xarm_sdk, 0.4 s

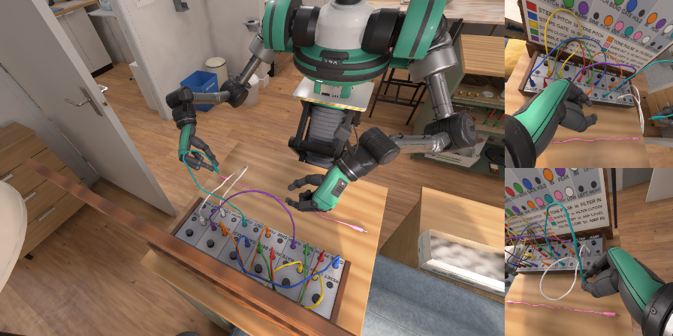R 549 -208 158, -4 78 -63, 95 -17 -26, 1, tips 13 32 125, 17 52 126, 6 44 66, -10 42 58, -22 41 53. L 549 40 161, -3 -83 -56, -92 -19 33, 8, tips 15 -30 124, 16 -63 125, 6 -44 74, -10 -40 66, -21 -39 60. Base. Camera 877 145 635, -57 -37 -73, -46 88 -8
right.set_servo_cartesian([548.9, -207.8, 157.6, -157.4, -47.2, 63.1])
right.set_gripper_position(9)
right.move_thumb(13.1, 32.0, 125.3)
right.move_index(16.5, 51.7, 125.6)
right.move_middle(6.4, 44.4, 65.7)
right.move_ring(-9.7, 42.2, 58.0)
right.move_little(-22.0, 40.9, 52.7)
left.set_servo_cartesian([548.6, 40.1, 161.3, 149.3, -49.1, -54.1])
left.set_gripper_position(72)
left.move_thumb(14.9, -30.4, 124.1)
left.move_index(15.5, -63.3, 125.2)
left.move_middle(6.4, -43.8, 74.4)
left.move_ring(-9.6, -39.9, 66.0)
left.move_little(-20.9, -38.9, 59.9)
base.move(0.0, 0.0, 0.0)

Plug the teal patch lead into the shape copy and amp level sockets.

right.set_servo_cartesian([543.4, -208.5, 157.2, -149.4, -48.1, 53.3])
right.set_gripper_position(0)
right.move_thumb(15.3, 43.4, 122.6)
right.move_index(17.2, 45.0, 123.3)
right.move_middle(6.4, 44.6, 65.4)
right.move_ring(-9.7, 42.4, 58.0)
right.move_little(-21.7, 40.9, 52.7)
left.set_gripper_position(71)
left.move_thumb(15.2, -29.9, 124.7)
left.move_index(15.7, -62.9, 124.8)
left.move_middle(6.3, -43.1, 74.3)
left.move_ring(-9.8, -40.1, 65.1)
left.move_little(-20.7, -38.8, 60.0)
base.move(0.1, 0.0, 0.0)
